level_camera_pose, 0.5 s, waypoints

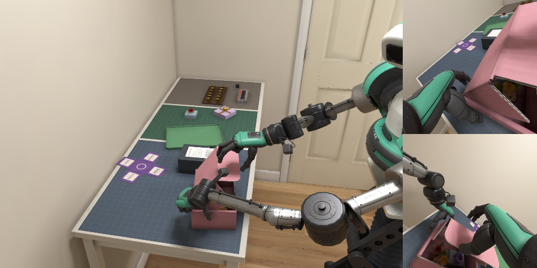R 89 651 903, -45 89 2, -89 -45 5, 66, tips 15 6 125, 24 87 125, 6 87 125, -10 41 66, -21 39 59. L -25 812 863, 21 95 22, 71 0 -71, 85, tips 15 4 125, 24 -97 125, 6 -97 125, -10 -40 66, -21 -39 59. Base. Camera 888, -1 51 86, 100 2 0
R522663476455589502411455505066t500500500i500500500m500500500r500500500l500500500 L494703466521595522571500429085t500500500i500500500m500500500r500500500l500500500 B500500500

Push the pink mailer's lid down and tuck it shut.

R513661476474597500404474505067t500501500
